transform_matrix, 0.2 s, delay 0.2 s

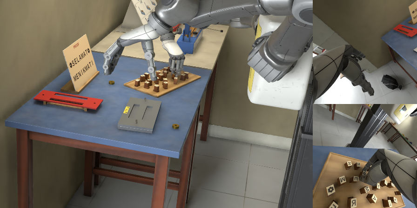R 449 -462 33, 0 0 -100, -67 74 0, 3, tips 16 36 134, 18 63 135, 7 47 77, -11 44 69. L 445 399 333, 0 0 -100, -100 0 0, 104, tips 9 10 133, 25 -112 135, 6 -113 135, -11 -113 131. Base. Camera 152 1683 815, 15 -90 -40, -97 -21 9
right matrix: -0.745 -0.668 -0.001 0.449 -0.668 0.745 0.002 -0.462 0.000 0.002 -1.000 0.033; gripper: 0.003; thumb: 0.016 0.036 0.134; index: 0.018 0.063 0.135; middle: 0.007 0.047 0.077; ring: -0.011 0.044 0.069
left matrix: 0.001 -1.000 -0.003 0.445 -1.000 -0.001 0.001 0.399 -0.001 0.003 -1.000 0.333; gripper: 0.104; thumb: 0.009 0.010 0.133; index: 0.025 -0.112 0.135; middle: 0.006 -0.113 0.135; ring: -0.011 -0.113 0.131
base: 0.000 0.000 0.000

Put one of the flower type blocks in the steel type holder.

right matrix: -0.745 -0.668 -0.001 0.449 -0.668 0.744 0.002 -0.462 0.000 0.002 -1.000 0.059; gripper: 0.000; thumb: 0.018 0.054 0.128; index: 0.020 0.047 0.129; middle: 0.007 0.047 0.073; ring: -0.011 0.044 0.064
left matrix: 0.001 -1.000 -0.003 0.445 -1.000 -0.001 0.002 0.399 -0.002 0.003 -1.000 0.333
base: 0.000 0.000 0.001
